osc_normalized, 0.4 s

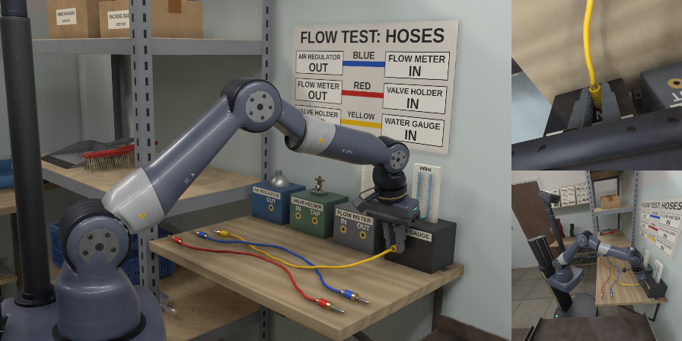R 710 103 912, 21 12 -97, -47 88 1, 15. Base. Camera 82 -961 1345, 26 94 -21, 96 -27 1

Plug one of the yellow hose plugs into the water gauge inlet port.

[0.000, -0.003, 0.005, 0.000, 0.000, 0.000, 0.99, 0.000, 0.000, 0.000]
